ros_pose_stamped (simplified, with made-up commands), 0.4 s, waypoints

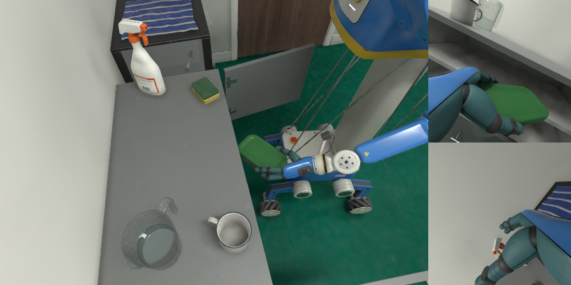R 506 -171 1222, 41 91 -3, 87 -40 -30, 96, tips 15 -12 123, 21 106 124, 4 106 125. L 328 260 717, 62 -66 -42, -72 -69 3, 90, tips 20 -1 125, 22 -113 121, 4 -101 125. Base. Camera 474 680 1452, 5 -56 -83, -100 1 -6
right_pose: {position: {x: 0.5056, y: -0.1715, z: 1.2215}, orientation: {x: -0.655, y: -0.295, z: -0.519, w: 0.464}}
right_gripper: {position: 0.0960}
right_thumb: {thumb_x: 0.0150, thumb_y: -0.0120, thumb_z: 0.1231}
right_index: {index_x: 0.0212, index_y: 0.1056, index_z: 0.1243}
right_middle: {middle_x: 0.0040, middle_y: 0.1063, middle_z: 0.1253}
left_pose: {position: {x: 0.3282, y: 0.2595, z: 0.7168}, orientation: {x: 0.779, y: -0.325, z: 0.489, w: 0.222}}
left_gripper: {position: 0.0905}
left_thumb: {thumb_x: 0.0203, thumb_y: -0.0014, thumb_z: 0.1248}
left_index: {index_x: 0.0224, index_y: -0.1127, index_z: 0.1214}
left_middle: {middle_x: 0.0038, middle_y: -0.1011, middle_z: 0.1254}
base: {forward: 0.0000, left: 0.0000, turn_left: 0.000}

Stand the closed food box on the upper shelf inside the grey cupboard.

right_pose: {position: {x: 0.5061, y: -0.1713, z: 1.2213}, orientation: {x: -0.654, y: -0.295, z: -0.520, w: 0.464}}
left_pose: {position: {x: 0.4729, y: 0.2660, z: 0.7144}, orientation: {x: 0.814, y: -0.236, z: 0.502, w: 0.172}}
left_gripper: {position: 0.0754}
left_thumb: {thumb_x: 0.0202, thumb_y: -0.0226, thumb_z: 0.1249}
left_index: {index_x: 0.0194, index_y: -0.1053, index_z: 0.1241}
left_middle: {middle_x: 0.0072, middle_y: -0.0898, middle_z: 0.1259}
base: {forward: 0.0000, left: 0.0001, turn_left: 0.000}
